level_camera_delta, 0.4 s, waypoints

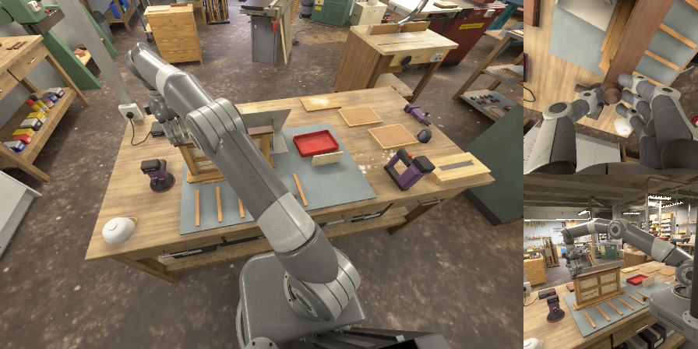R -349 548 618, 0 100 0, 54 0 -84, 28, tips 0 -24 175, 30 21 178, 0 28 178, -30 21 178. Base. Head -11 53. Camera 847, 0 80 60, 100 0 0

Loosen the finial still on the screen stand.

R499500500500449500483t500514495i500492497m500489497r500493497 B500500500
